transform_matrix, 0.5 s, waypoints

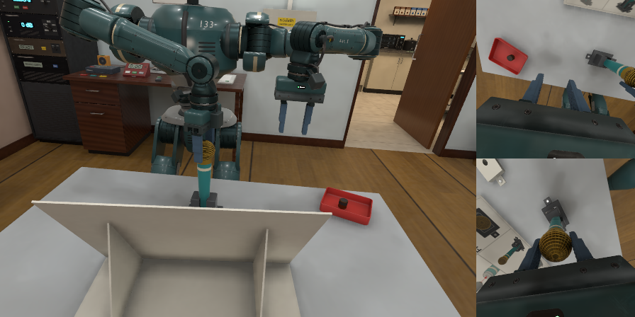R 401 107 194, 1 1 -100, -96 27 -1, 53. L 373 325 270, 0 -1 -100, 0 -100 1, 46. Base. Camera 1036 227 506, -89 -5 -45, -8 100 5
right matrix: -0.270 -0.963 0.012 0.401 -0.963 0.270 0.008 0.107 -0.011 -0.009 -1.000 0.194; gripper: 0.053
left matrix: 1.000 0.002 0.001 0.373 0.002 -1.000 -0.010 0.325 0.001 0.010 -1.000 0.270; gripper: 0.046
base: 0.000 0.000 0.000

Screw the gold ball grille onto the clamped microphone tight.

right matrix: -0.976 -0.217 -0.004 0.401 -0.217 0.976 0.008 0.106 0.002 0.009 -1.000 0.194; gripper: 0.043
left matrix: 1.000 0.001 0.000 0.374 0.001 -1.000 -0.010 0.325 0.000 0.010 -1.000 0.270
